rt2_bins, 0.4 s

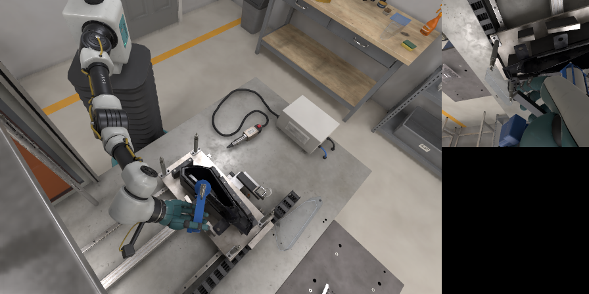R 425 -802 482, 98 -18 -12, -7 28 -96, 72, tips 15 14 126, 23 112 121, 4 90 126, -16 78 125, -28 85 108. Base. Camera 394 -947 1182, 11 50 -86, 99 -2 11

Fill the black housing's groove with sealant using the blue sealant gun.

0 131 121 122 125 128 118 106 128 129 128 128 128 128 128 128 128 128 128 128 127 128 128 128 128 128
